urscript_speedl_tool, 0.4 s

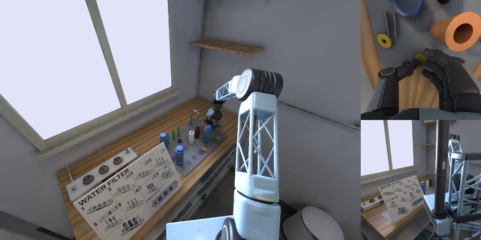R 262 763 830, -2 100 1, -74 -2 67, 13, tips 0 -17 174, 30 12 176, 0 19 178, -30 14 176. Base. Camera 1637, 0 64 77, 100 0 0

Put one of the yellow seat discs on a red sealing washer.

speedl(in_tool([0.001, 0.001, -0.040, 0.00, 0.00, 0.00]), a=5)
rq_move(255)
set_thumb([0.000, 0.000, 0.000])
set_index([0.000, 0.000, 0.000])
set_middle([0.000, 0.000, 0.000])
set_ring([0.000, 0.000, 0.000])
set_base([0.000, 0.000, 0.000])
